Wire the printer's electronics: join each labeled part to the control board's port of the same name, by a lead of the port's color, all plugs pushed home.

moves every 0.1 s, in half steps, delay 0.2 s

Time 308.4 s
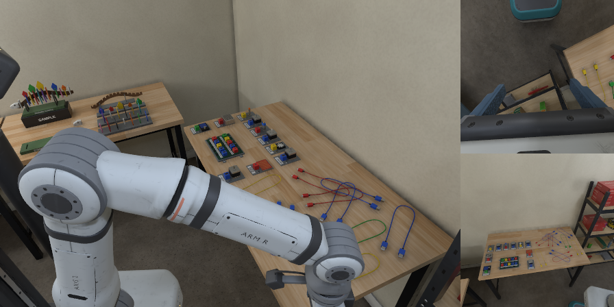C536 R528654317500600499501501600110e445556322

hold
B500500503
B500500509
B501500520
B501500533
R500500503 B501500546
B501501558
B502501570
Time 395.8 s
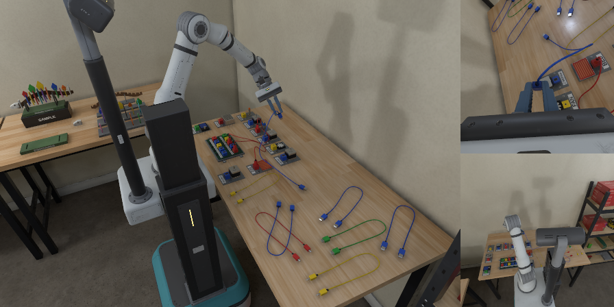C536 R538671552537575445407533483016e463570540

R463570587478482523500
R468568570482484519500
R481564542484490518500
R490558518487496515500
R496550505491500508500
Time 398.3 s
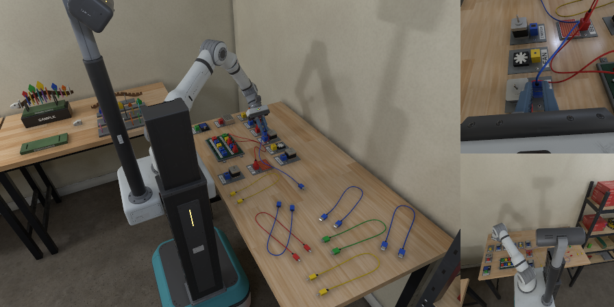C536 R528711579528568432407501463016e474602571

R501504498
R501500498501500502510
R501500498501500502508
hold
R500498500
R500496500
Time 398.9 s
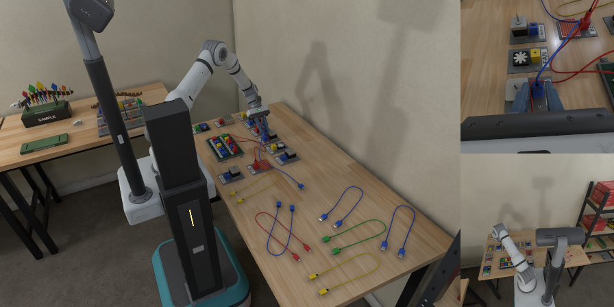C536 R528711579527569433407500463023e474602570

R502482492
R507470485
R507478485
hold
R500502500
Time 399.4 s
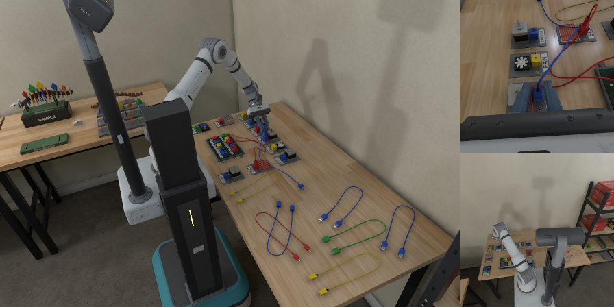C536 R529707577527569433407500463024e473599568

R499502502500500500486
hold
hold
hold
hold
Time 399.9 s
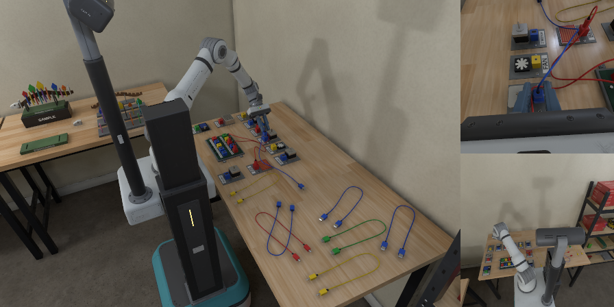C536 R529708577527569433407500463011e473599568

hold
hold
R500506500
R500512500
R500516500
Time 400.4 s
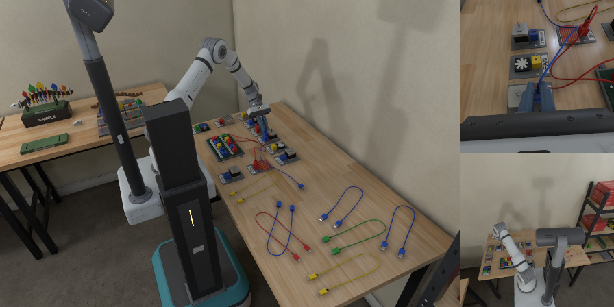C536 R529708577527569433407500463009e474599568

R500518500
R500526500500500500500
R501530498
hold
hold
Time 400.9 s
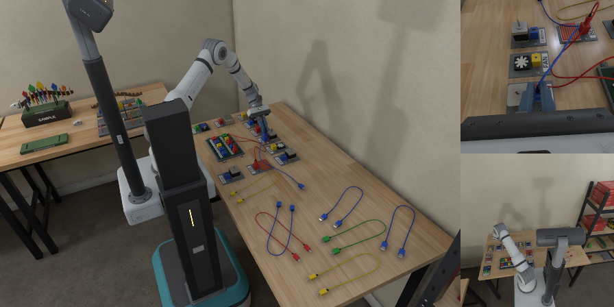C536 R529710577528568432407501463009e474601569

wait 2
R494496513503500503516
R486470531
R481444549502500501500
R476434553
R482444545
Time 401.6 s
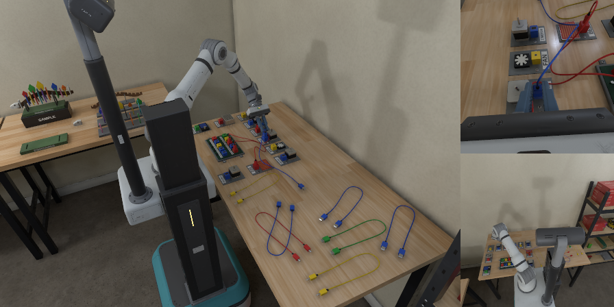C536 R527706581527569433407500463024e471599570

R490454526
R497454510503504497500
R502450494505510489506
R510468466511520478500
R520490435514532469500
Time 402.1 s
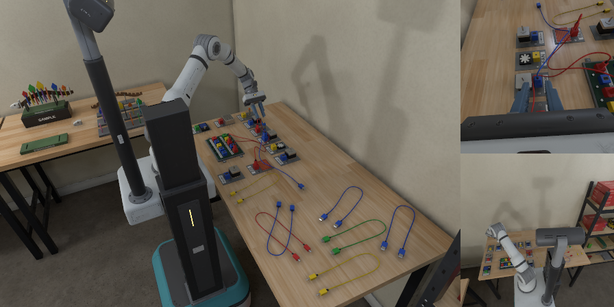C536 R524692589527569433406503465025e466593568

R529508411518542462500
R534512402520550456500
R534514395522554454500
R534514395524556455500
R533514397524556455500
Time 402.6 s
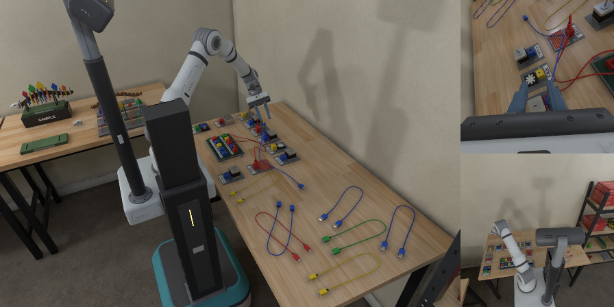C536 R530691570527570434407536500031e471585557

R532514401524556455500
R531514405524556457500
R531512405524556457500
R530512407523556459500
R528512408523556459500
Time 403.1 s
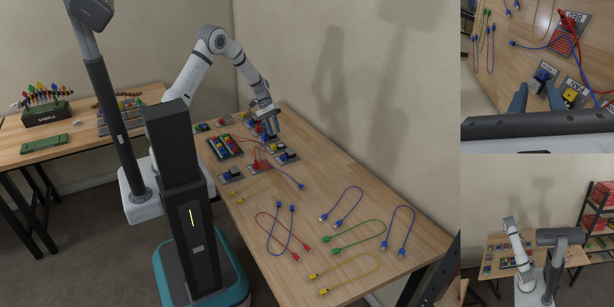C536 R538695544523575438440561551031e477581543

R529512411523558459500
R529512413523558459500
R529512413522556461500
R528512414520556460500
R530512415522558461500
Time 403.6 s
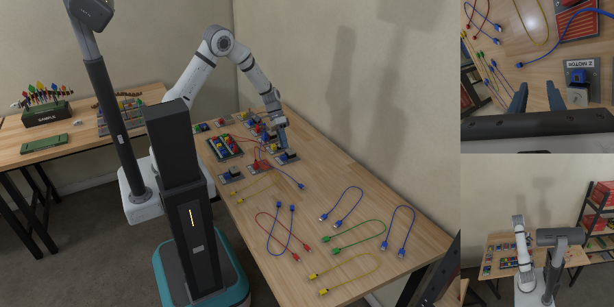C536 R546699520521579443498559581031e483579529

R529514417522558461500
R528512414522556463500
R527512416522556463500
R529512419522556463500
R528516423521556465500
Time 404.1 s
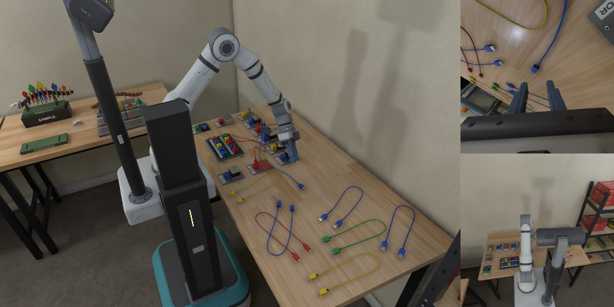C536 R553702498520583448556533576031e487579515

R521528437518548470500
R515538458515538477500
R508542481511526485500
R504536495509516492500
R498524499505508497500
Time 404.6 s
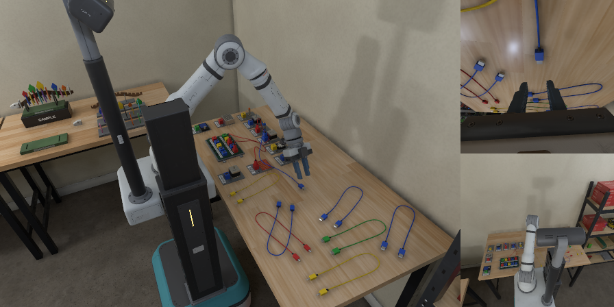C536 R559709482522586454588504548031e493583506

hold
hold
hold
R493508515485496495500
R487518529472490489500
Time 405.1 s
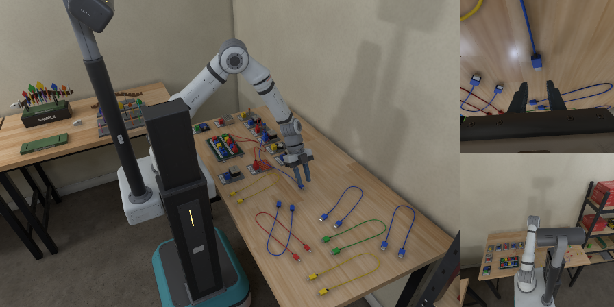C536 R559713482521587455590500543031e495585506

R487528536465486483500
R492532527470486481500
R498532512481492486500
R501526504
R502514499499500498500
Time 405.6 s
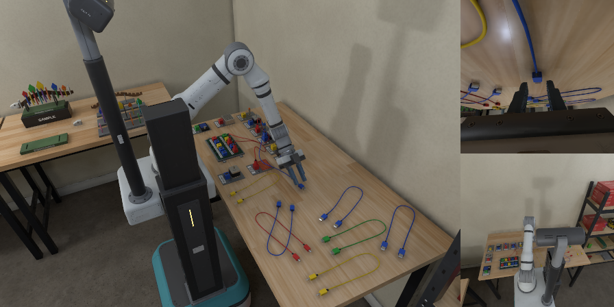C536 R556720488536571439586501551031e500593517

hold
hold
R500500500500500500469
hold
hold
hold
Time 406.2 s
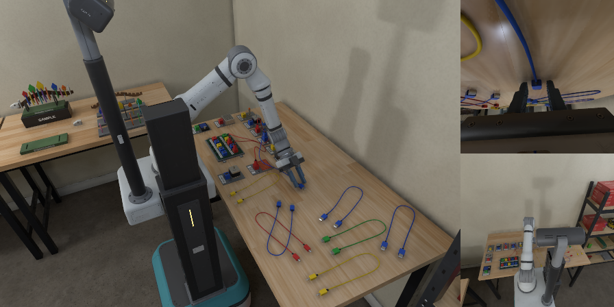C536 R557722488536570439586500551031e501595518

hold
hold
hold
hold
R500480500499498502500
R498460501497496503500
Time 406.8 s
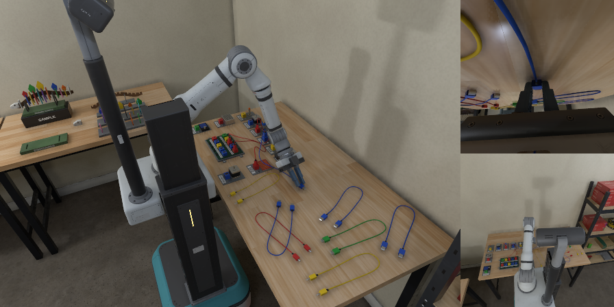C536 R557722488536570439586500551016e501595518

R495436503493488510500
R491428508486480519500
R477432522481472528500
R461446540477466533500
R445464557475460541500
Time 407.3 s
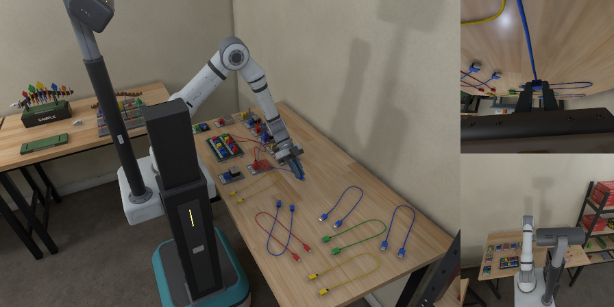C536 R554707490536569438577515562016e492584518

R439476563476456545500
R436474566475452547500
R434464568475452547500
R433460570475450547500
R434462568475450547500
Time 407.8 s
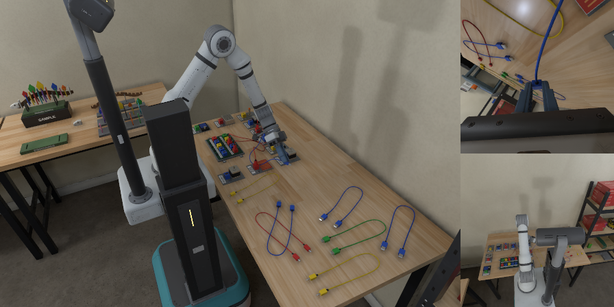C536 R539698506535569437535553577016e479575527

R436470566475450547500
R435478568475450547500
R437486569477450547500
R436490566477450547500
R436490566478450546500
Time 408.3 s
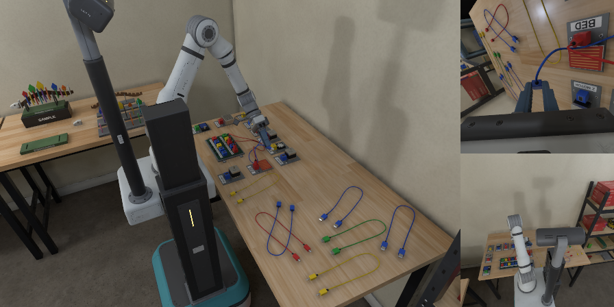C536 R522691524535570437475571565016e465569535

R438492567476450545500
R438492567476448545500
R438494567478448546500
R436494566478448544500
R435496568478450544500
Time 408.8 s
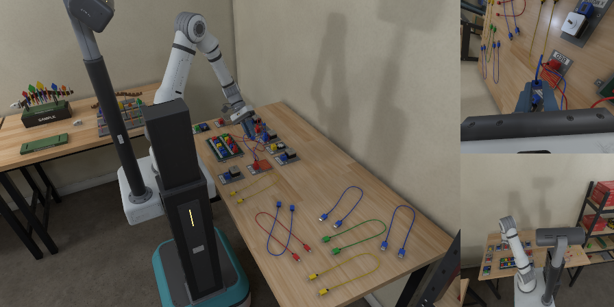C536 R506689541535571439425561527016e455567542

R435496568478450544500
R438498567478450546500
R445510558478454544500
R454526549477462541500
R468542528476472539500
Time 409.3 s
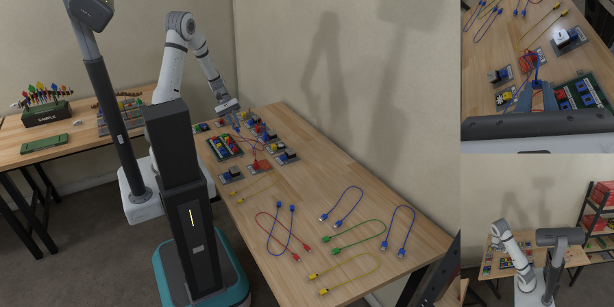C536 R490689558535572440406528479016e446568549

R483550514479480535500
R495546503487490523500
R498534499
R499518498499500502500
hold
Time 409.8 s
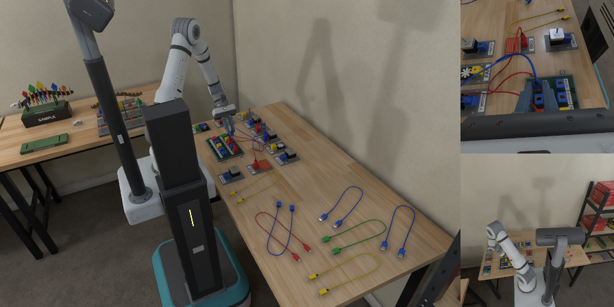C536 R485699562527570434407500463016e450577561

R502500501
hold
R499502502
R497510510
R496520520
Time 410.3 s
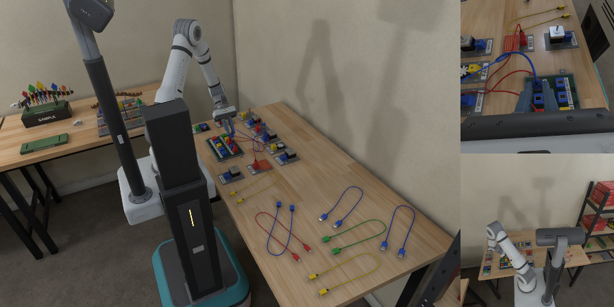C536 R485700562526571434407500463016e450577561

R497532518
R500540508
R501538502
R500530500
R500522500
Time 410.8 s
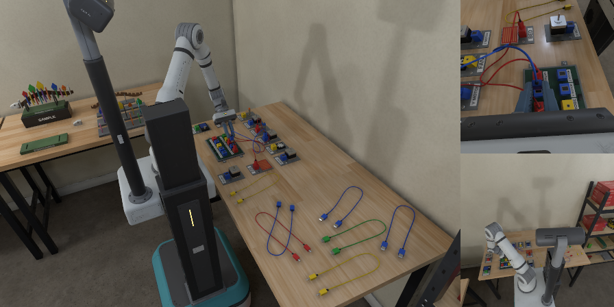C536 R485708565526570434407500463016e452583567

R500516500
R500514500
R500514500
hold
R500506500502498501500
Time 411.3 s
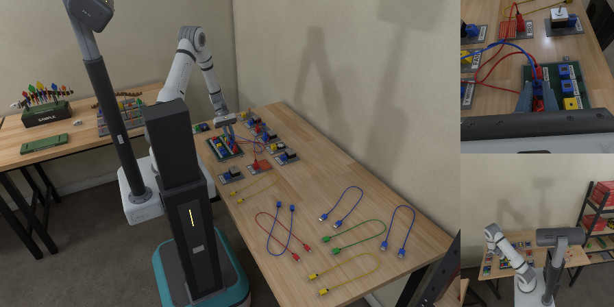C536 R485712565527570434407500463016e453587570

hold
hold
R500512500
R500520500
R500524500
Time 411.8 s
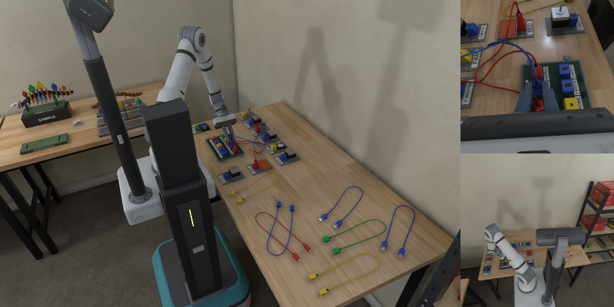C536 R485713565527570434408500462016e453587570

R500528500
R500522500
hold
hold
hold
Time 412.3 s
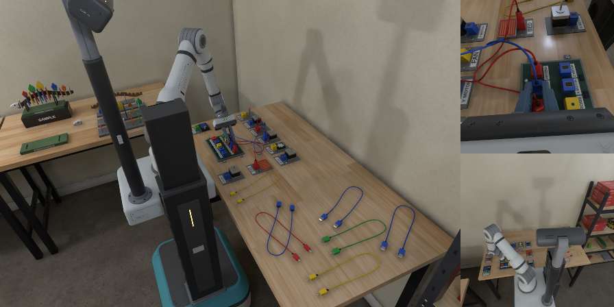C536 R485714565528569433408500462016e453589572

R500510500
R500504500506500502510
R500502500506500502509
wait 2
R499496502
R498480508
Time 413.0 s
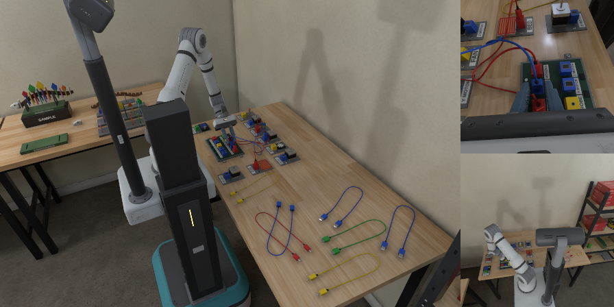C536 R485715565528570435408501462025e453588571

R493464515500502500500
R492454519508510502500
R492450520516518503503
R492452520529532502500
R490456520539546503500
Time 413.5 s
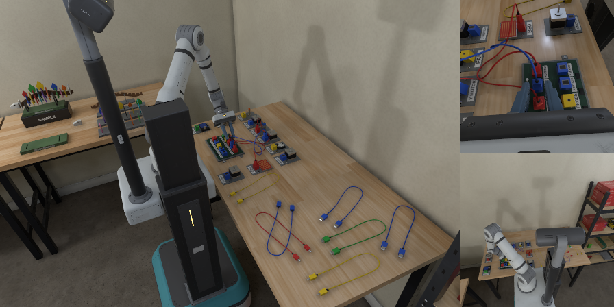C536 R483707568524573436406501466025e451581565

R496460513543554505500
R503462505541556504500
R511470493536558505500
R515478484534560506500
R522486475530562505500
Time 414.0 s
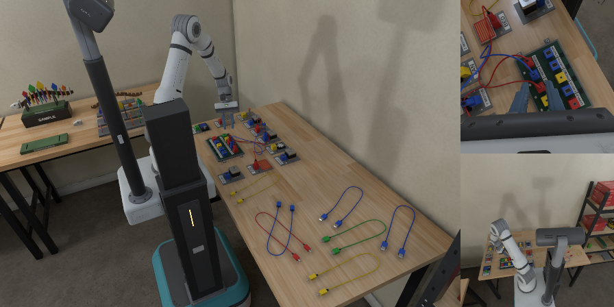C536 R482696571499591459400503509028e452568546

R521490471528564504500
R521494471526564504500
R524496470524564503500
R526498470522564503500
R528498471520566502500
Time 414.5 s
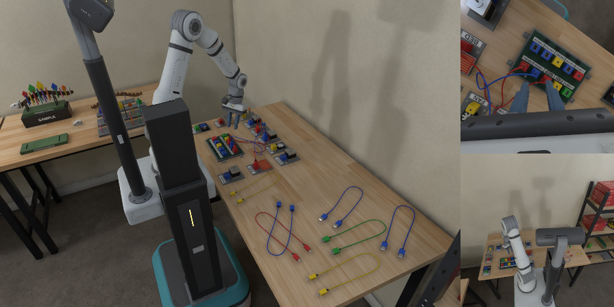C536 R488693564481598491421490560028e456563531

R530498469520566502500
R534498471519566499500
R536496469518566497500
R537496467516568496500
R536496463513568498500
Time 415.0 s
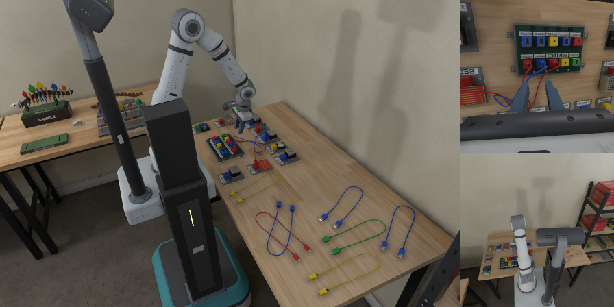C536 R495693557483596521468475591028e457561519

R537496459513568498500
R537496455511568497500
R534496450509568497500
R533496447507570496500
R534498443506570495500
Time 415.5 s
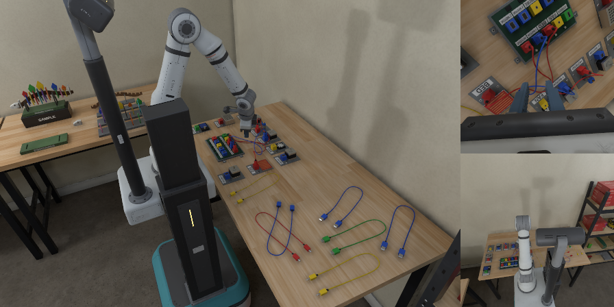C536 R505692546504593536525464590028e454559511

R534500435502570494500
R531502424499572496500
R532506407493572496500
R532510388483570495500
R523518369468558495500
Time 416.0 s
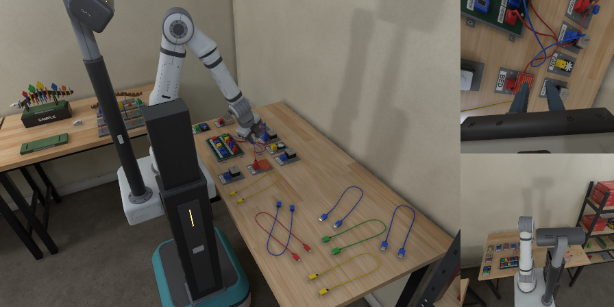C536 R513692529529591528572459557028e451557506

R511524361458548500500
R498536368460548507500
R485546385469554512500
R470544405477560514500
R461534423483564514500
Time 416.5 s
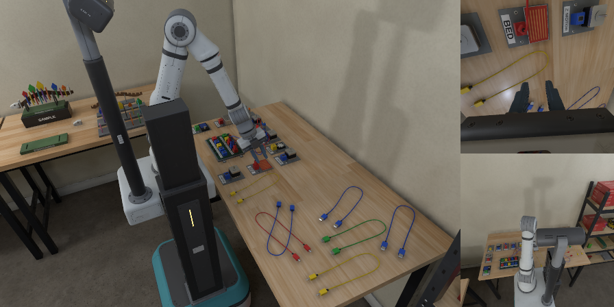C536 R516698496533593486592471525028e459560503

R449524441488566513500
R441520455492566514500
R434518470493564515500
R429516479493564517500
R428516489494562519500
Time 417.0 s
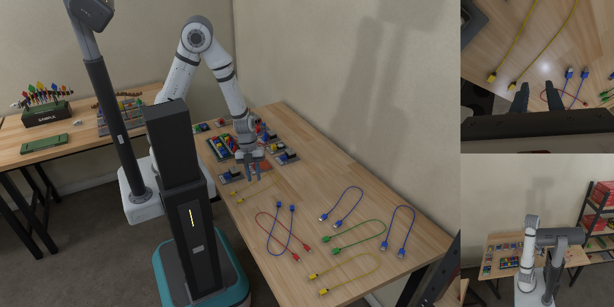C536 R504706479506593463594483472028e469565501

R430518497496562520500
R436520504498558520500
R442518505498554520500
R450516506499544518500
R462514507500532515500
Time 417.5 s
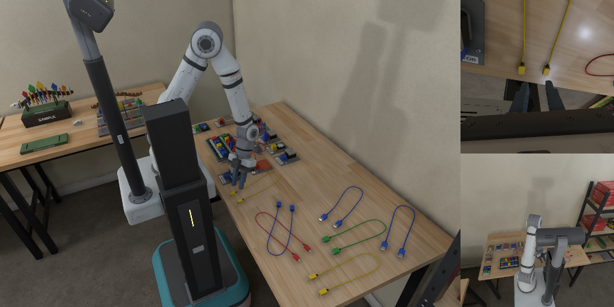C536 R486711478470589466568495427028e477570499

R478510504500518508500
hold
hold
hold
R514508510493494510500
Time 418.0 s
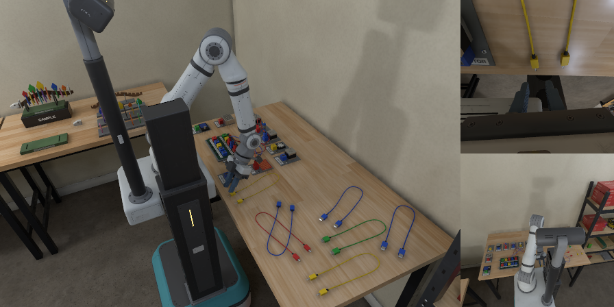C536 R479713479456586473552500415028e481573497

R525518520485490521500
R527530521481490530500
R517534513481494530500
R507532504488498519500
R502526501
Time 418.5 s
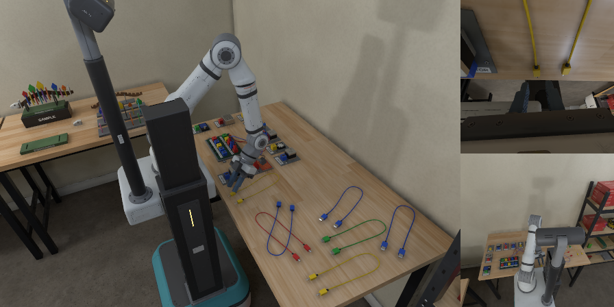C536 R484717482446575462557500418028e495585505

R498514499499500502500
R498504499
hold
R500500500501500498472
hold
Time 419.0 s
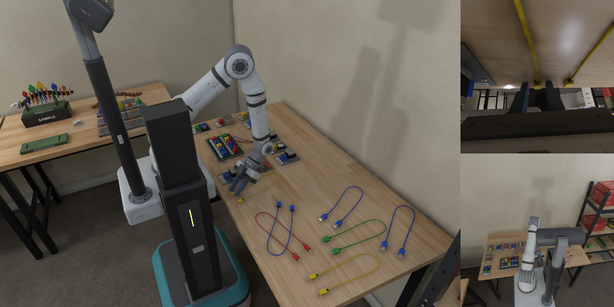C536 R484722482441570459557500418028e499590506

R500500500500500500500
hold
hold
hold
hold
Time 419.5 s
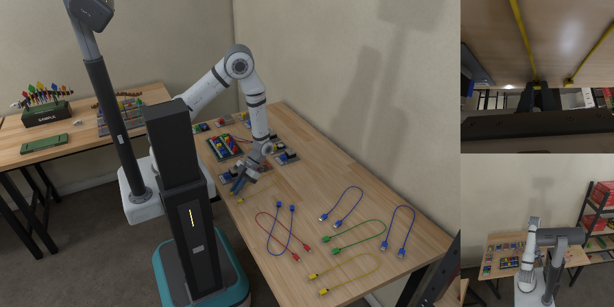C536 R484722482442570459557500418012e499590505

hold
R500482500498500499500
R500462500495504496500
R501440502484516485500
R505430506472526475500
R516426517467530465500
R526430531464528462500
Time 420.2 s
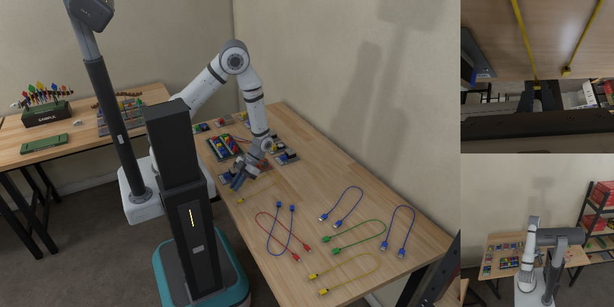C536 R484713482444571458551490415012e490580506

R542442555461526457500
R553456573460524452500
R560462583463526449500
R560462585466530446500
R562466586471534443500
